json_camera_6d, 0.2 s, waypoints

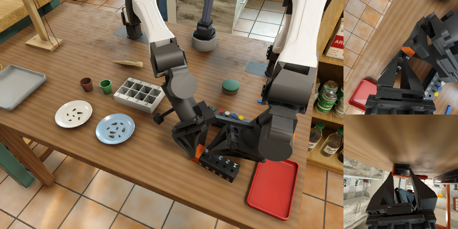R 64 94 676, 50 86 13, 57 -43 70, 43. L 96 86 617, -48 55 69, 8 -75 66, 13. Camera 598, -4 -66 -75
{"right": {"position": [0.064, 0.094, 0.676], "rotation": [-0.656, 0.277, 0.702, 0.567, -0.433, 0.701], "gripper": 0.043}, "left": {"position": [0.096, 0.086, 0.617], "rotation": [-0.875, -0.370, -0.312, 0.082, -0.748, 0.658], "gripper": 0.013}}

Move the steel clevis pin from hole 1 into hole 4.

{"right": {"position": [0.064, 0.094, 0.676], "rotation": [-0.656, 0.277, 0.702, 0.567, -0.432, 0.701], "gripper": 0.038}, "left": {"position": [0.096, 0.091, 0.623], "rotation": [-0.875, -0.369, -0.312, 0.081, -0.749, 0.658], "gripper": 0.008}}
